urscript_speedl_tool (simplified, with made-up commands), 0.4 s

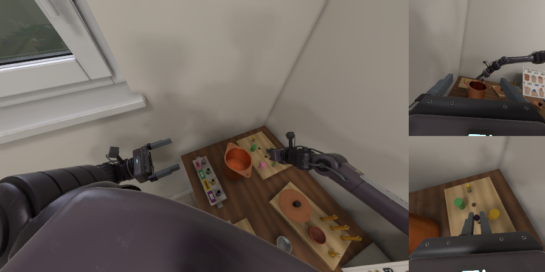R 342 611 367, -12 76 64, 98 0 18, 13. L -114 412 236, 92 -4 38, 38 -11 -92, 110. Base. Camera 697, 0 80 60, 100 0 0

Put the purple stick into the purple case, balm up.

right: speedl(in_tool([0.059, -0.137, -0.167, 0.22, 0.01, -0.24]), a=5)
right: rq_move(231)
left: speedl(in_tool([0.000, 0.000, 0.000, 0.00, 0.00, 0.00]), a=5)
left: rq_move(0)
set_base([0.000, 0.000, 0.000])
